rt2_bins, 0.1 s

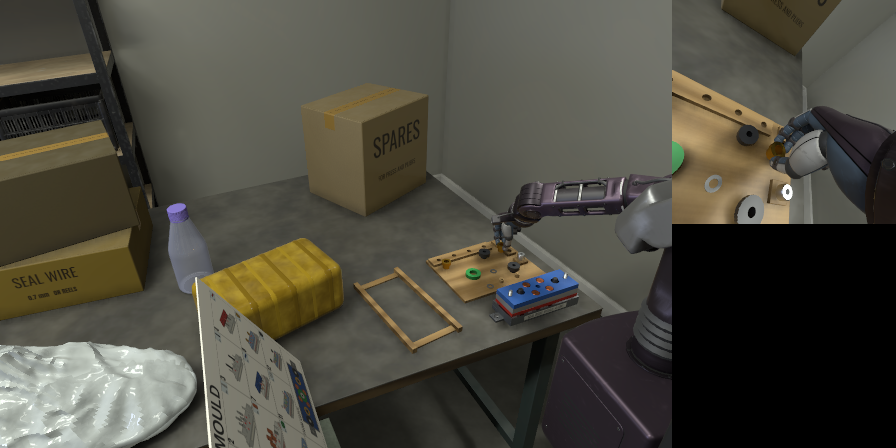R 647 -160 47, 0 0 -100, 99 -14 0, 13, tips 13 27 104, 21 55 105, 5 52 104, -8 34 49, -18 34 44. Base. Camera -256 405 741, 84 -14 -52, -20 -98 -7

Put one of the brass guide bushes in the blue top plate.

0 110 125 133 128 128 122 253 128 128 128 128 128 128 128 128 128 128 129 127 128 128 128 128 128 128
